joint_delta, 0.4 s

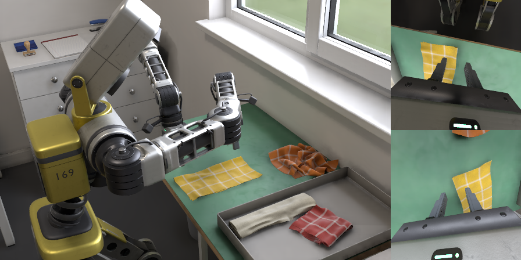R joints 91 -8 -92 57 -94 100 69, 482 46 66, 0 -23 -97, -8 -97 23, 44. L joints 112 32 -113 133 95 -57 92, 286 47 66, 0 -23 -97, 8 97 -23, 43. Torso joints 302. Base. Camera -156 -1078 875, 36 79 -50, 90 -44 -5

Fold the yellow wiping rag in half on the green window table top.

R493585519594514492650500 L496498507478508474339503 B500500500
